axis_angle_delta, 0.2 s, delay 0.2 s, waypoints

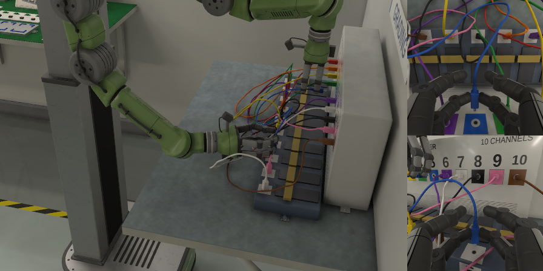R 505 -146 94, 95 30 1, 30 -95 4, 23, tips 19 -20 147, 18 20 147, -18 11 146, -18 -11 145. L 587 58 167, 0 0 -100, 3 100 0, 23, tips 19 20 146, 18 -19 146, -18 -11 145, -18 11 145. Base. Camera 576 -1235 816, -19 81 -55, 97 25 2

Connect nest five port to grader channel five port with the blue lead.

right position: 0.0 0.1 -1.1; rotation: 0.05 0.07 1.00 0.5; thumb: 0.0 0.0 0.0; index: 0.0 0.0 0.0; middle: 0.0 -5.1 -4.6; ring: 0.0 5.0 -4.5
left position: 0.1 -0.1 0.0; thumb: 0.0 0.0 0.0; index: 0.0 0.0 0.0; middle: 0.0 5.0 -4.5; ring: 0.0 -5.0 -4.6
base: 0.0 0.0 0.0
